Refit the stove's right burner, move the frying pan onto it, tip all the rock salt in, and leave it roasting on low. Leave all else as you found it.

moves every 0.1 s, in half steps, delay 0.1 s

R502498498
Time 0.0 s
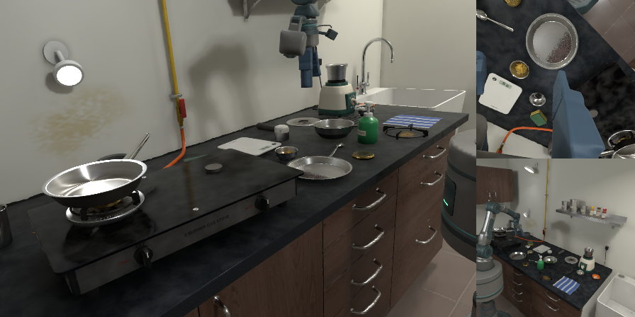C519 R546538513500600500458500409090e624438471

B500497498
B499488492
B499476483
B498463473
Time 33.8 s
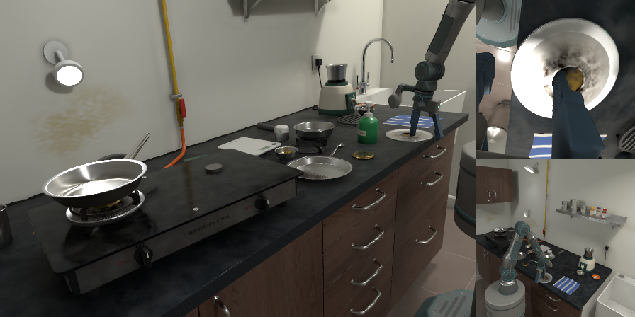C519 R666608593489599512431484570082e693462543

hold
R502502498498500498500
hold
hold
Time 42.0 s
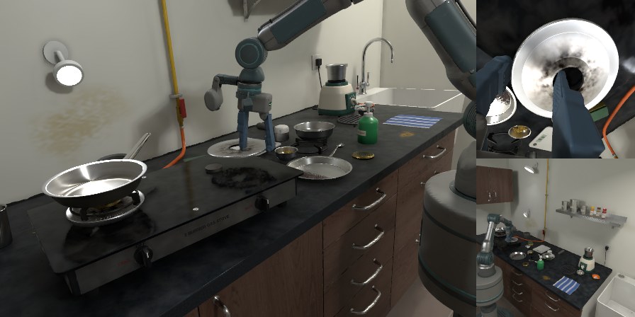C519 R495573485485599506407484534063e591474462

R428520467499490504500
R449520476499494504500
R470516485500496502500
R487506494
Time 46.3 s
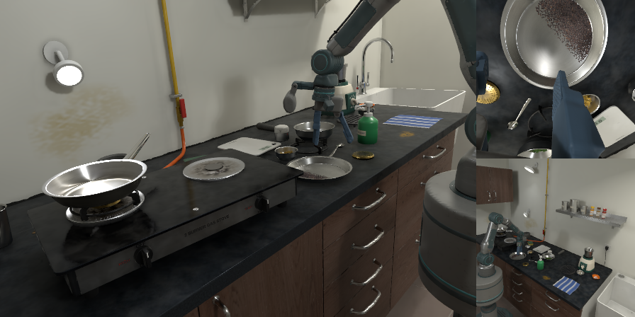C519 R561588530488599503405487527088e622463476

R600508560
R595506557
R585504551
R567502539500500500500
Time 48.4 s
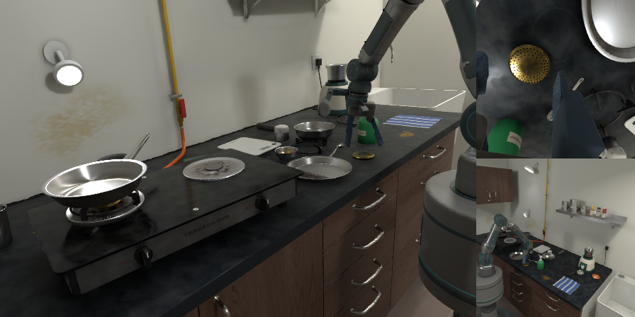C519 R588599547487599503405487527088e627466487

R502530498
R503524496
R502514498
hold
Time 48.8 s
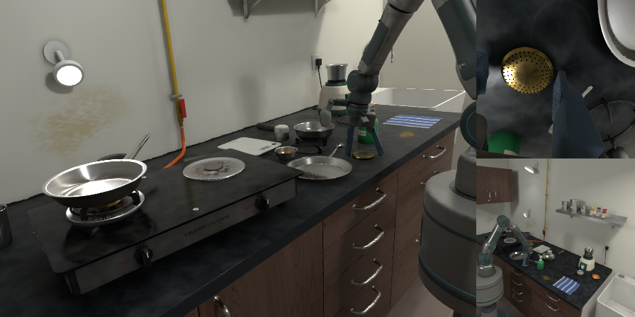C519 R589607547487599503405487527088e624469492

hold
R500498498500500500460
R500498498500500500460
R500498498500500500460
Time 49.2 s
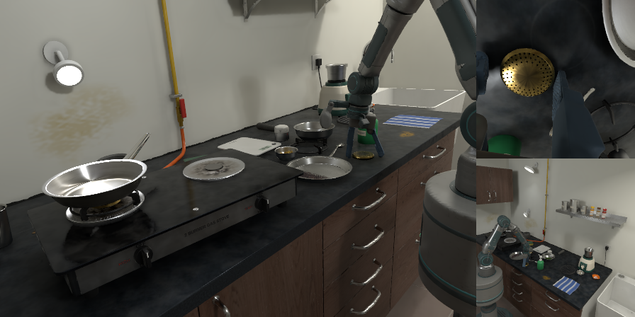C519 R589608547487599503405487527087e624469493

R500498498500500500460
R498500498502500500490
R498498498502500500490
R498498498500500500490
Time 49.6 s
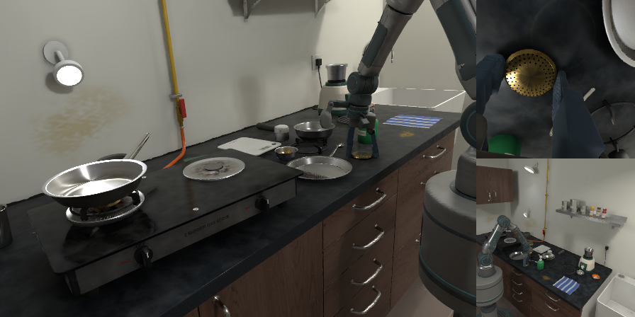C519 R589608547488599504405487527072e624469493

hold
hold
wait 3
R500482498
R498464498
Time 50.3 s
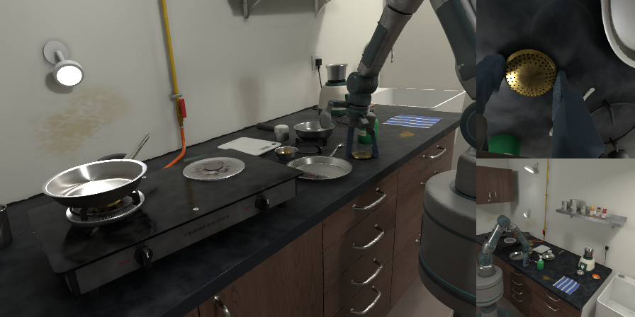C519 R589608547488599503405487527072e624469493

R489444492500504500500
R478432486500508500500
R459422478500512500500
R444418471500516500500
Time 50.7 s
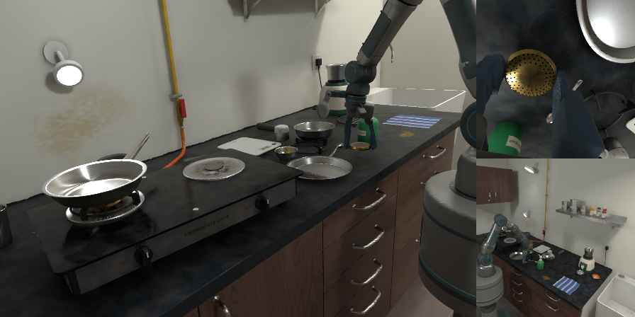C519 R586597546488599504406487530072e626466486

R427428463500518500500
R418440457500518498500
R410454454500516500500
R406460451498516500500
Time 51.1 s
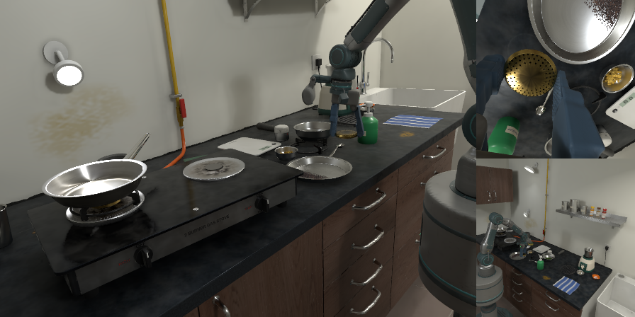C519 R569583537489599506411488543072e625462475

R404468451498518502500
R402472453500518500500
R402478451500516500500
R402480451500516502500
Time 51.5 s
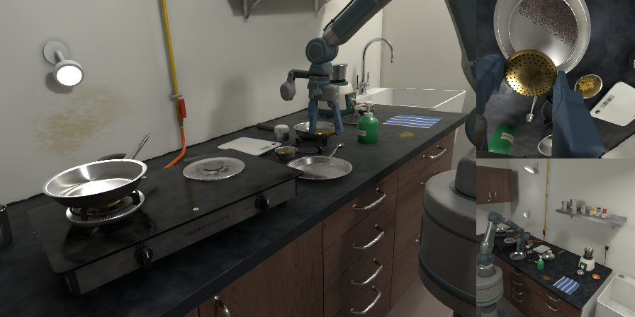C519 R549577527491599507416488554072e618463472

R402484451500518502500
R402484451500518502500
R402486451500516500500
R404488451500516502500
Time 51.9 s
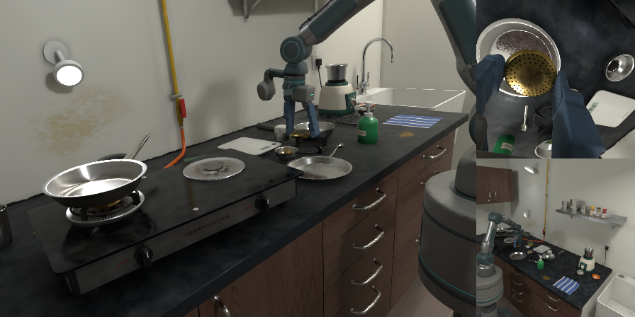C519 R531575519491599508423488562072e611466471

R402490451500516502500
R402492451500518502500
R402492451500518500500
R404494451500516502500
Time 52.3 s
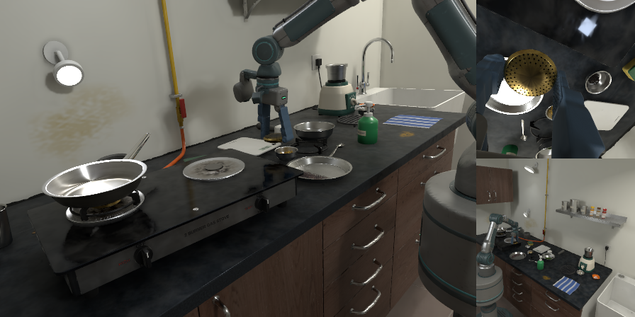C519 R511573509492599509431488572072e599471470

R404492451500516502500
R404494451500516502500
R402494451500518502500
R404496453500516502500
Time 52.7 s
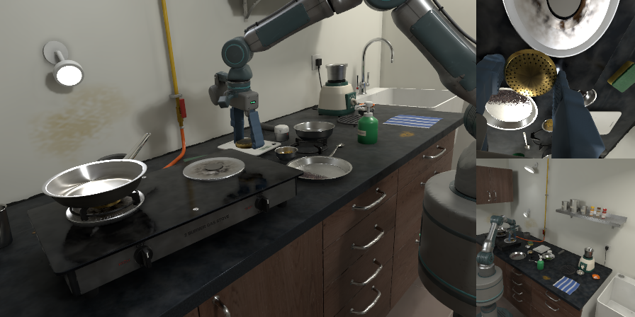C519 R491573498493599510440487579072e585479468

R410496454500516502500
R419496459502514502500
R438496468502510502500
R461496480500506502500
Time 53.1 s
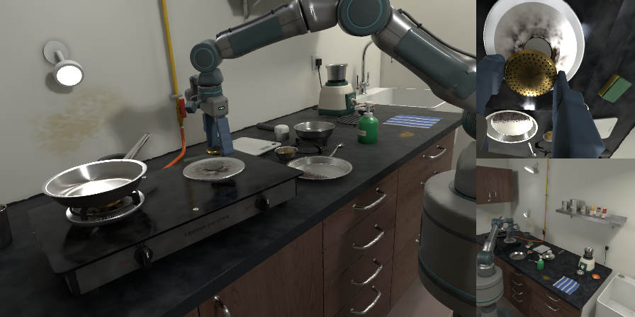C519 R473573490494599512449487585072e571492465

R483496491
hold
hold
hold
hold
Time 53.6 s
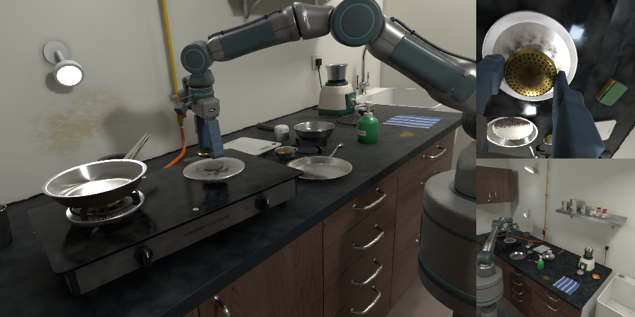C519 R469573488493599512451487586072e567497464

hold
R506496501
hold
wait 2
R504512501
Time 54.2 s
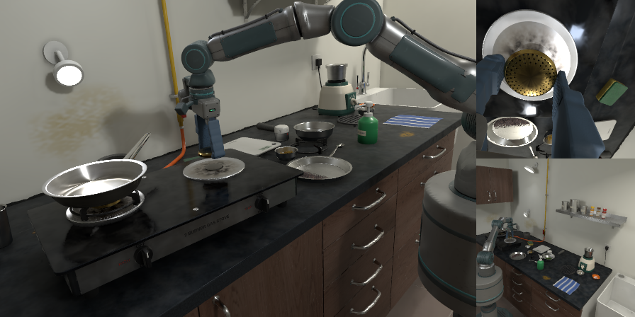C519 R469573488493599512451487586072e567497464

R506526501500502500500
R506534501
R504526501
R504520499
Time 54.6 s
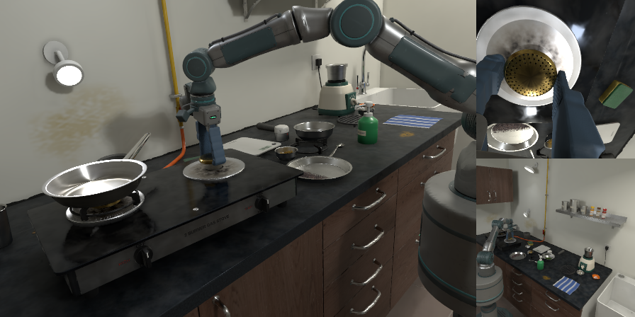C519 R470578488494599512452487586072e566497464

R504516499500500500510
R504508499
R504502501
hold
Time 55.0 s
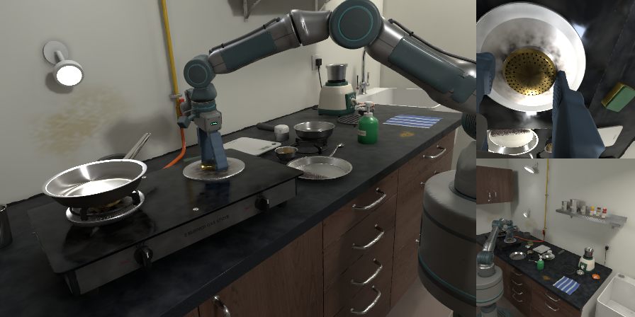C519 R470581488494599512452486586082e566498464

hold
hold
R502480502
R503464509500500500493
R518458531
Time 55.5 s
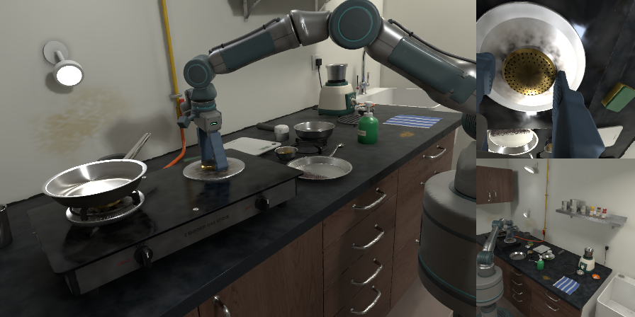C519 R470581488494599512452487586082e566498464

R538468558
R556484583498502500500
R562496594498502500492
R564504599498502500500
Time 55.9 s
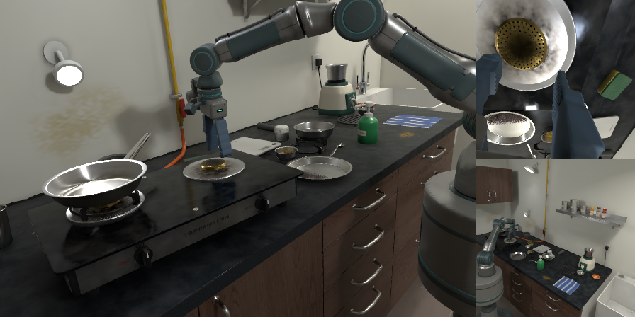C519 R475575498494599511452487587075e570494468

R566506599498502500500
R566506599
R566510599500502500492
R564510599500502500500
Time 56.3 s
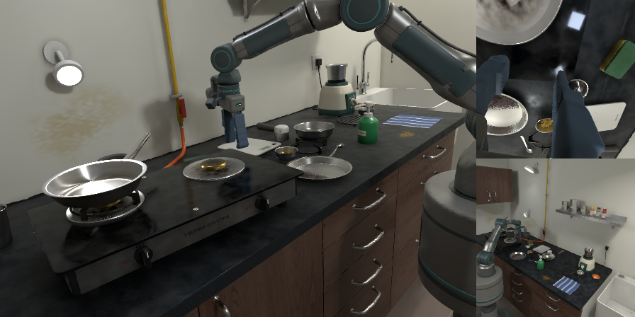C519 R488577519494599510453489587067e577489478

R564512599498502498500
R566512599498502498500
R566514599500504498491
R566512599500504500500
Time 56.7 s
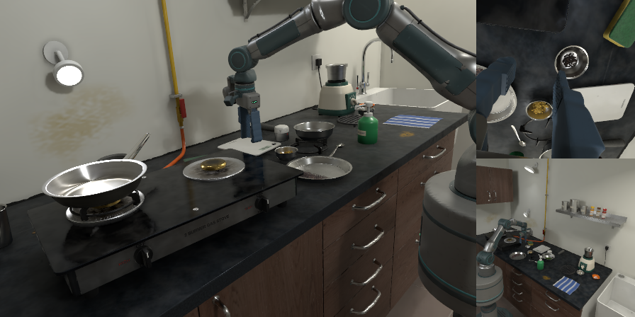C519 R500580539495600509454490588059e582489487

R564512599
R564512599500502500500
R564514599
R564514597500502498500
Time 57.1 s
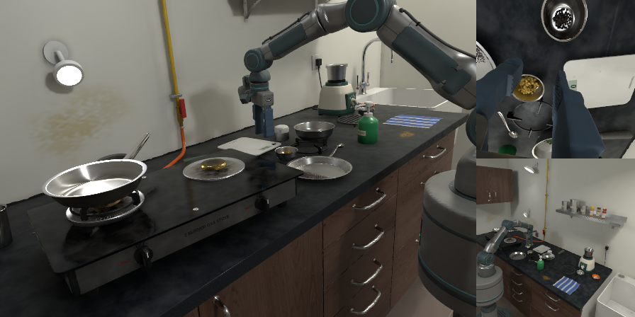C519 R513583559495600508455490589050e587491497

R564512599498502500500
R564512597498502500500
R564508599500502500500
R564508597500502498500
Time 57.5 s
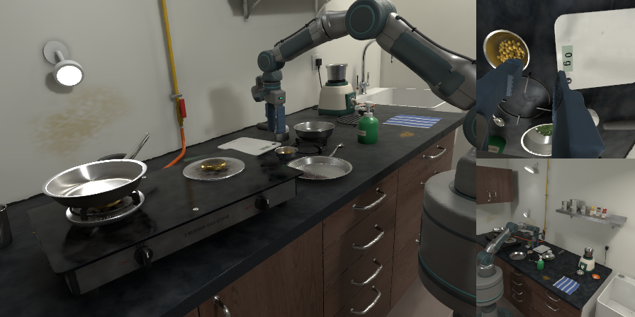C519 R525586579496600507457492590050e591496508

R564506599
R560506594500502500500
R556502585500502500500
R543500563
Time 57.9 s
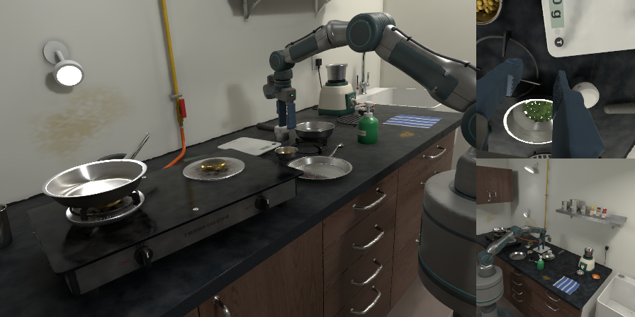C519 R538588599497600506458493590050e595505520

R528498543502502498500
R513496518
hold
hold
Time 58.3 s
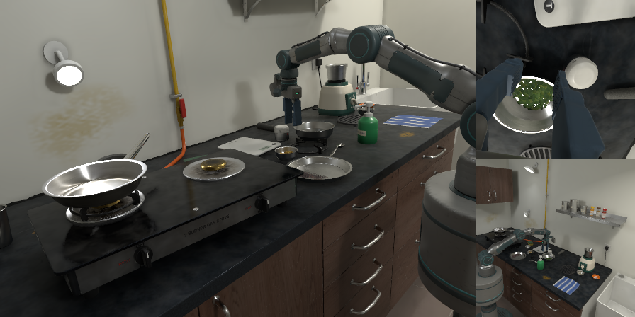C519 R544588609497600506459493591050e597513526

hold
R500498498500500500500
hold
hold
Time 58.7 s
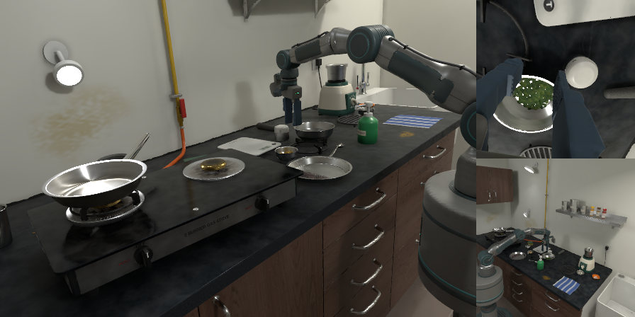C519 R544588610497600506459493591050e597513526

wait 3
R499496494
hold
R499496494
hold
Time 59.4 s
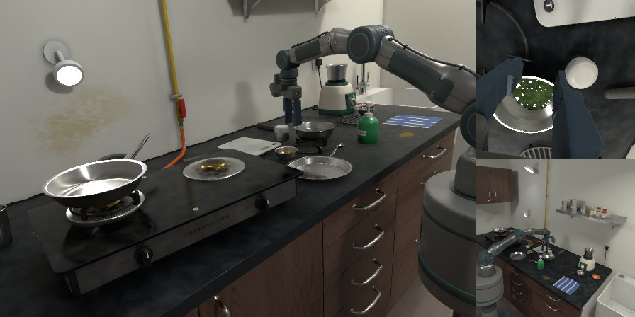C519 R544588609497600506459493591050e597512526

hold
R501516496
R501536496
R503550496
R506548499
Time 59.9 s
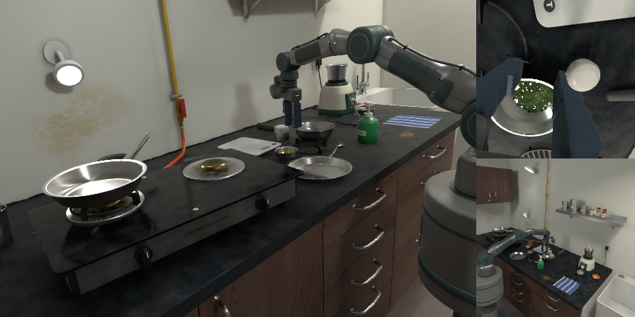C519 R544591609497600506459493591050e597513526

R518532501
R530514503
R538498506
R540496504
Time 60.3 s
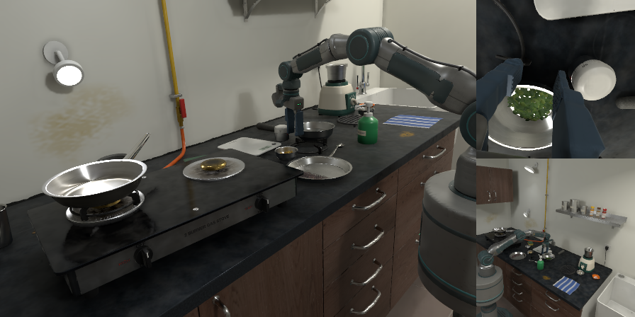C519 R547599610497600506459493591050e599513527

R540496506
R540496506
R540498506
R538498504
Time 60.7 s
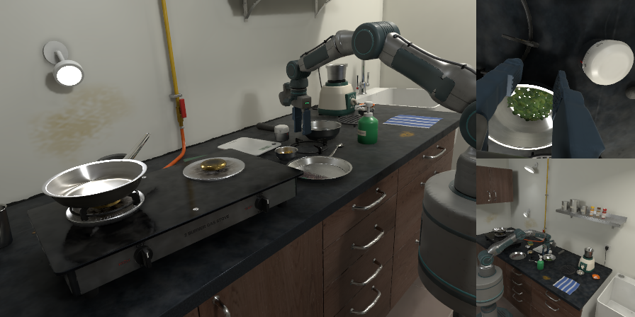C519 R554598612497600506459493591050e602510527

R538496506
R540496506
R536498505
R532498503
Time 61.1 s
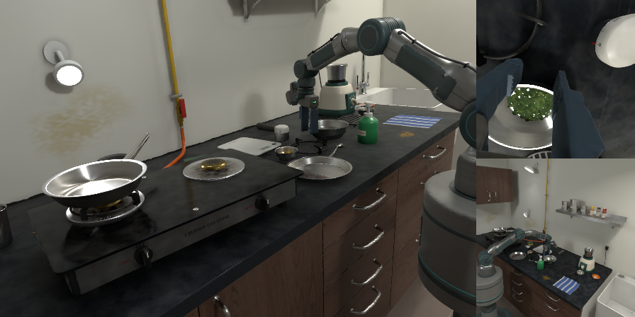C519 R562598613497600506459493591050e606508528

R520496501
R508496499
hold
hold
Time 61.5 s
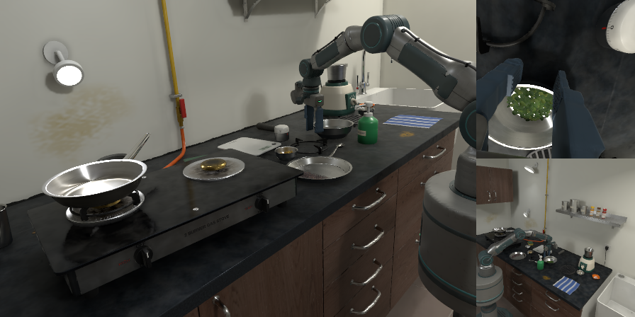C519 R566598614497600506459493591050e608506528

hold
hold
R490488488500500502500
R483480477497500506490
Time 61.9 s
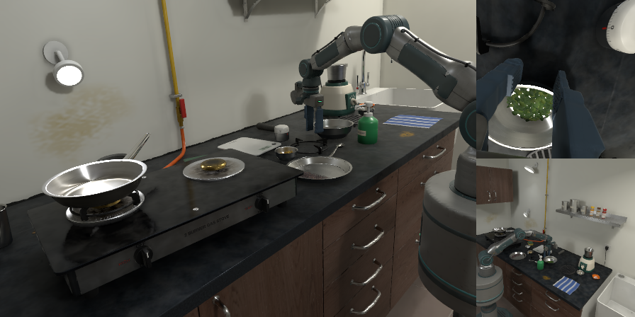C519 R566598614497600506459493591050e608506528

R482478459494500513500
R491482442489502519479
R495478428484502526500
R494472422481502530491
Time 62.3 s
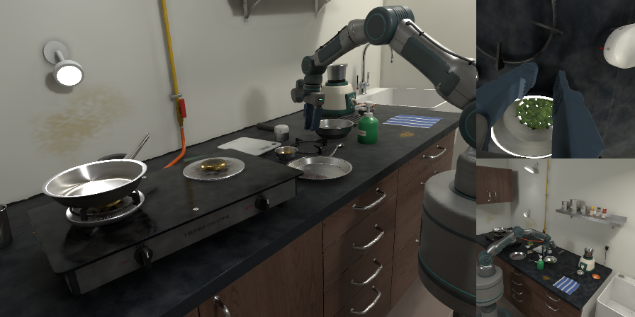C519 R563595606488599501460494591029e610501525

R494468420481502532500
R494468420481504530500
R493474426484502528500
R494480434484502524500
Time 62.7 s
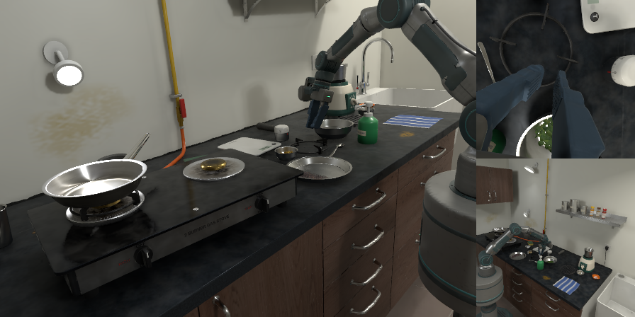C519 R562590590468594490463497593020e617490518

R496486449487500518500
R498490463490500513500
R499494480495500507500
hold
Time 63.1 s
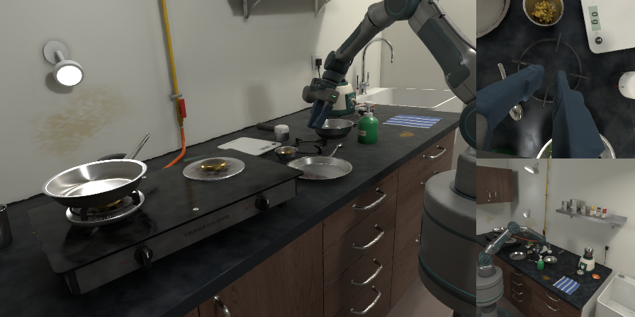C519 R561588581457588483463500593020e620485515

R500498498
hold
hold
hold
R489510492
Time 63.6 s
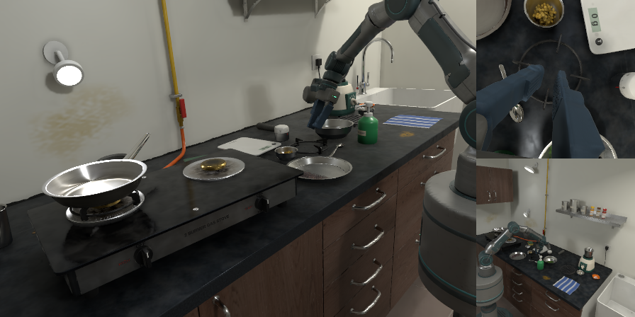C519 R561588581456588483463500593020e620485515

R474524486500498500500
R453544479500496500500
R443552475500496500500
R445550475
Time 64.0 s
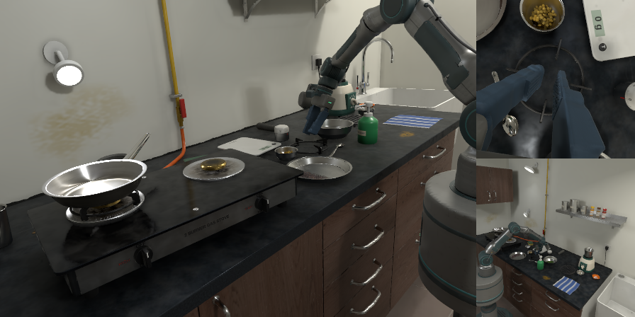C519 R555594579457588482462500592020e617487516

R455540479500498500500
R466528483
R472524484
R478518485
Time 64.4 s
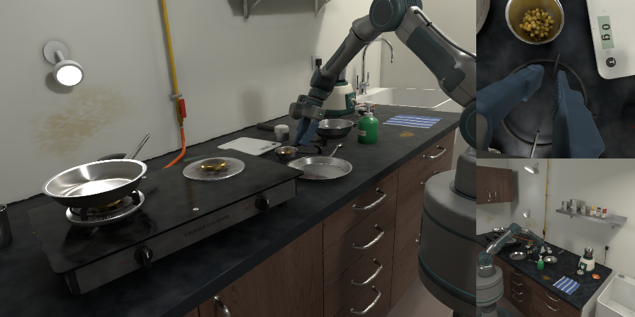C519 R546602575457588481460501592020e611492518

R482516485
R489510490
hold
hold
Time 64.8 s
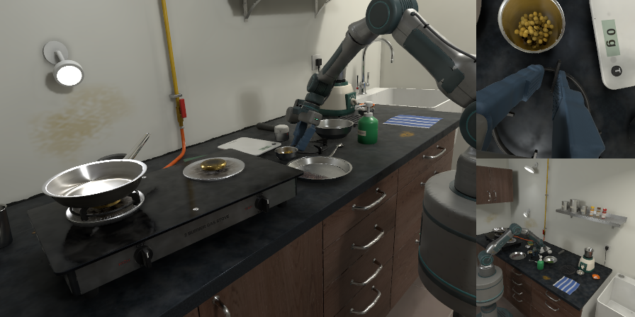C519 R543606573457588481460501592020e609493518

R500496498502500500480
hold
hold
hold
hold
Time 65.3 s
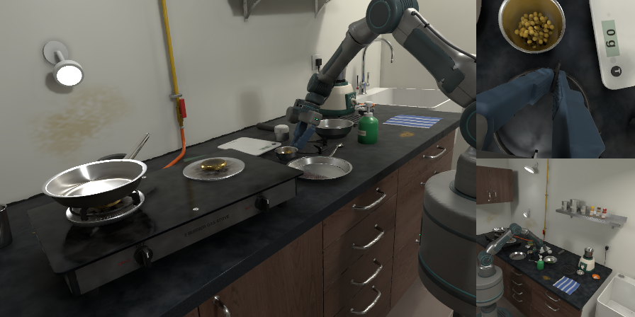C519 R543606573457588482460500592003e609493518

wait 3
R500498498
hold
hold
R500480498
R505462493498498500500
R519444479500494500500
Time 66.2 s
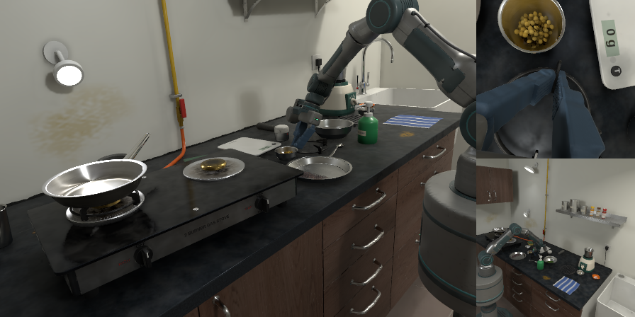C519 R543604573457588482461500592003e609492517

R535438459502488498500
R544432438503482496500
R547428420503480494500
R538430409503478494500
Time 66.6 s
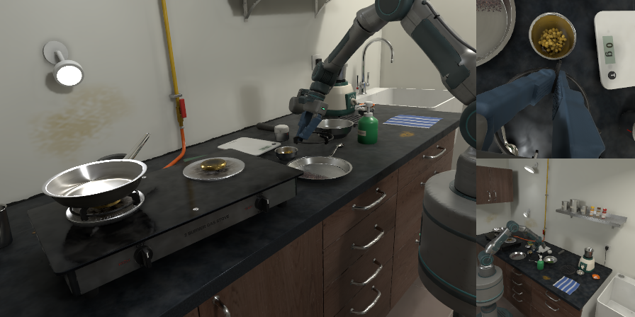C519 R549594566459589480454499589003e614484510

R528434399503478496500
R512442395501478496500
R498446391501478496500
R485452388501476496500
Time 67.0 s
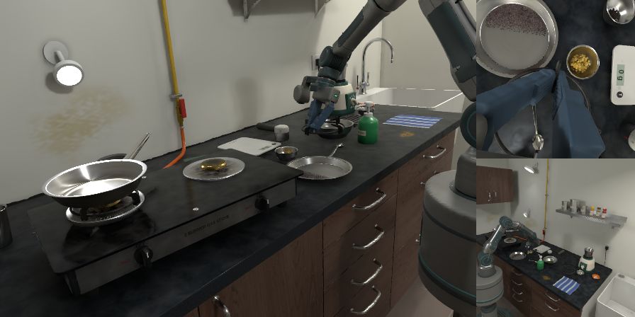C519 R555580545464590476441498580003e620469491

R475458385498476498500
R467464388498478498500
R460468391500478498500
R452474393500478498500
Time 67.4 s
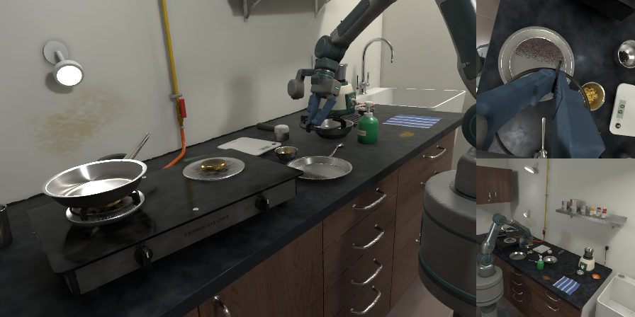C519 R549572523470591471429499570003e621464478

R443478394498478498500
R436482399498478500500
R432484403498478500500
R429488406498478500500
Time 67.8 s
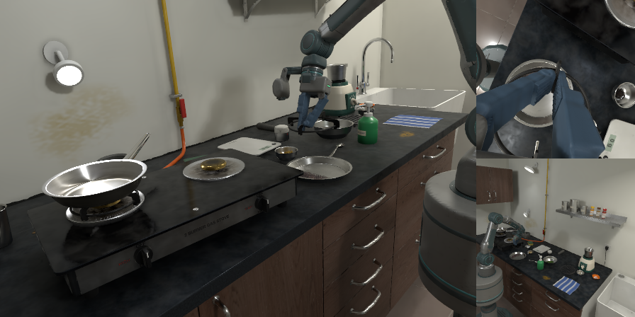C519 R539569505476591467420500560003e618464473

R423490409498480502500
R418492415498480502500
R413496420498480502500
R408498425498478502500
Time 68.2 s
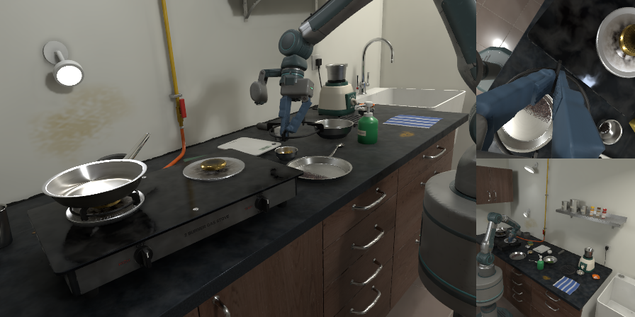C519 R524568487481591463412501548003e610465470

R403502431498478502500
R400504438498478502500
R397506446495480503500
R393510457495480503500
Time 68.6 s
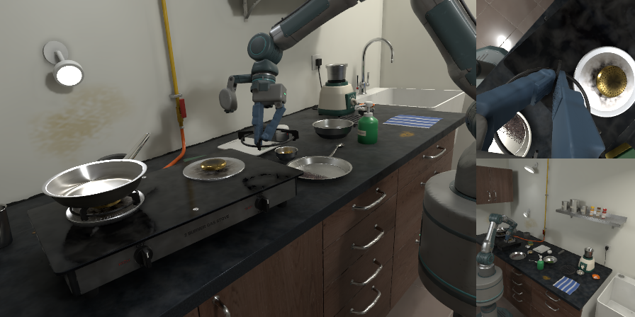C519 R503568471488590459405502532003e591475469

R391512469495480503500
R392514479495482503500
R401514487495484503500
R426510495497486504500
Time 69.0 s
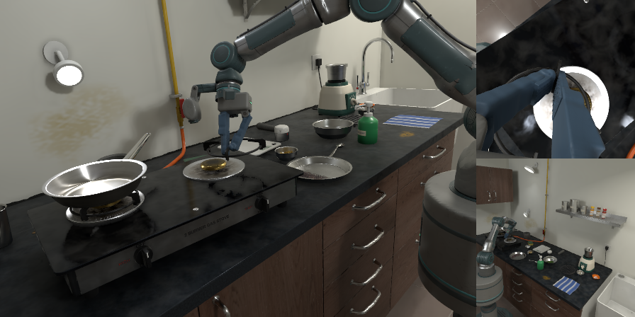C519 R484571466492589455402502520003e577487470

R450506498497490504500
R476500498
hold
hold
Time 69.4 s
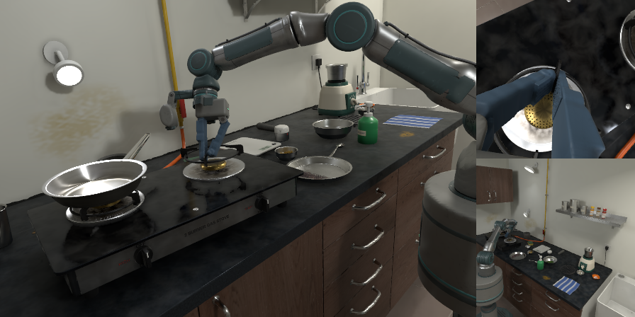C519 R472573465494588453401501513003e566500471

hold
R502498502502500500500
hold
R504496501
